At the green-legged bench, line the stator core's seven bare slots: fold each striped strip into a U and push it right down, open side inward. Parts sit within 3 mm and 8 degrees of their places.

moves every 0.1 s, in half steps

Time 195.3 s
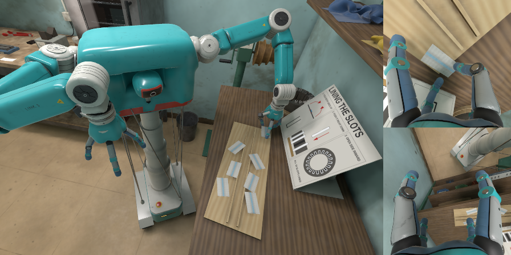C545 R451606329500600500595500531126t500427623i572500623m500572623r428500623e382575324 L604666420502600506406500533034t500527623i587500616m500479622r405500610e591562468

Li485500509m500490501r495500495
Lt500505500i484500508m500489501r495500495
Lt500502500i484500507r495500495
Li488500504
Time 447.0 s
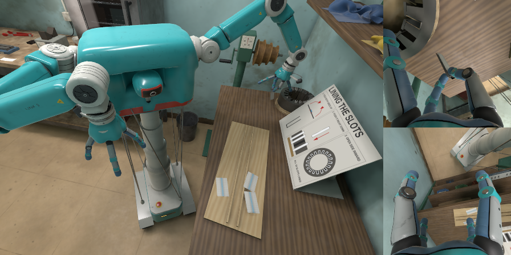C545 R451606329500600500595500531126t500427623i572500623m500572623r428500623e382575324 L623647476481598501498500400003t500511624i598500606m500495622r401500606e581544474

L518480500500500487500
L520478501500500487500
L523482501499500489500
L524486499500502487500
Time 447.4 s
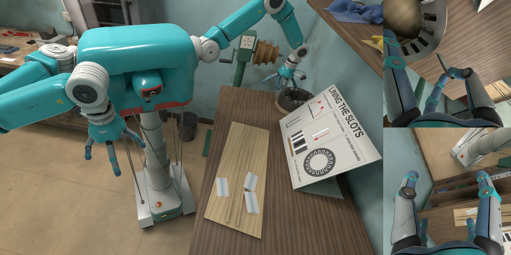C545 R451606329501600500595500531126t500427623i572500623m500572623r428500623e382575324 L627643476488599501498500400003t500511624i598500606m500495623r401500606e580542474

L523488501500502487500
L523488501500500487500
L526490500497500487500
L527494502497500487500
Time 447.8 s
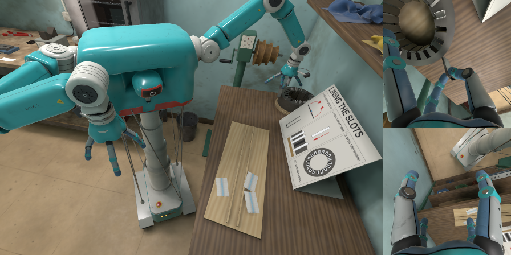C545 R451606329501600500595500531126t500427623i572500623m500572623r428500623e382575324 L633641476499600500497500400003t500511624i598500606m500495623r401500606e579541474

L518492500500500490500
L507482501
L499470502
L497462500
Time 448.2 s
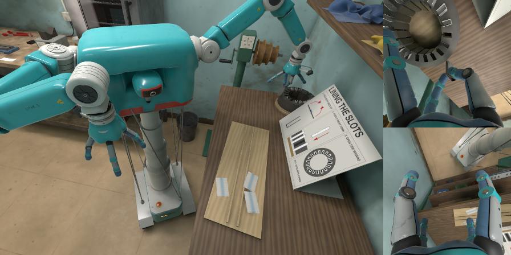C545 R451606329500600500595500531126t500427623i572500623m500572623r428500623e382575324 L636638476503600501498501400003t500511624i598500606m500495623r401500606e578539474

L508466499499500507500
L523478501500500518500
L537494499501500527500
L547506500501500530500
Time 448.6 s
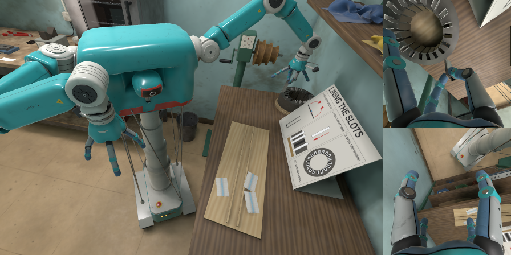C545 R451606329501600500595500531126t500427623i572500623m500572623r428500623e382575324 L639633476494600501497500400003t500511624i598500606m500495623r401500606e581544474

L544510500500500528500
L538510501501500524500
L528506500500500518500
L514502502
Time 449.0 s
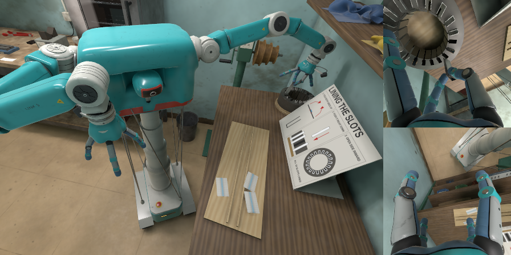C545 R451606329501600500595500531126t500427623i572500623m500572623r428500623e382575324 L647636475473596500497500400003t500511624i598500606m500495623r401500606e592566471

hold
hold
hold
L500498500502500501500
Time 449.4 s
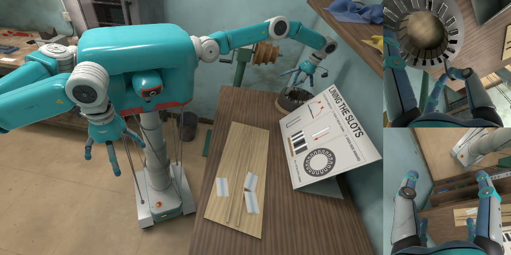C545 R451606329501600500595500531126t500427623i572500623m500572623r428500623e382575324 L648635475473596501497500400003t500511624i598500606m500495623r401500606e592568470

hold
L500498500
hold
hold
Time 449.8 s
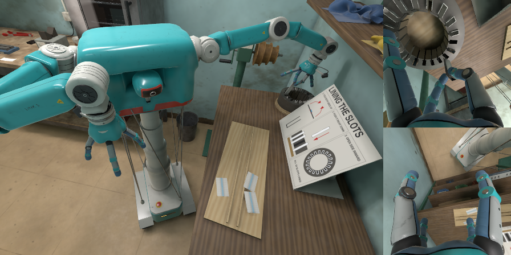C545 R451606329500600500595500531126t500427623i572500623m500572623r428500623e382575324 L648636475472596501497500400003t500511624i598500606m500495623r401500606e592568470

L502500501496500499500
L504504501493502499500
L504504501491504498500
L504504501491504498500
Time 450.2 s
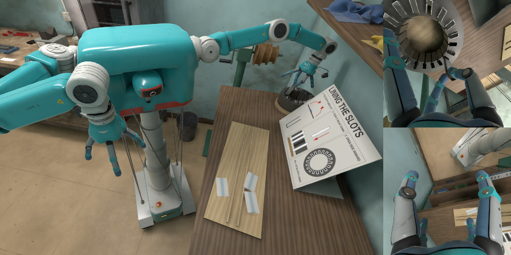C545 R451606329500600500595500531126t500427623i572500623m500572623r428500623e382575324 L649637475473596497496496400003t500511624i598500606m500495623r401500606e593570470

hold
L502500501499500502500
hold
hold
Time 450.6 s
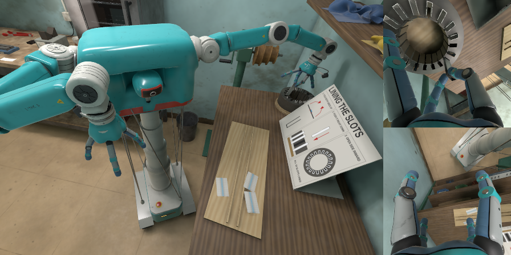C545 R451606329500600500595500531126t500427623i572500623m500572623r428500623e382575324 L649637475473596495495494400003t500511624i598500606m500495623r401500606e593572470

hold
hold
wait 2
L499498502
L497500503
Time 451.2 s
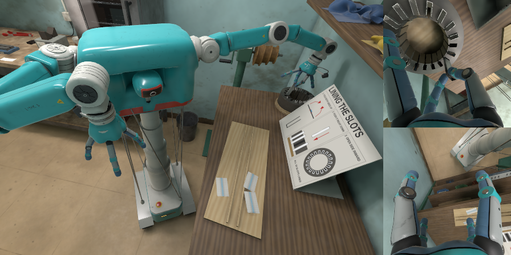C545 R451606329500600500595500531126t500427623i572500623m500572623r428500623e382575324 L649637475473596496495494400003t500511624i598500606m500495623r401500606e593572470

hold
L499502502
L499504502498500499500
L497504500500500497500
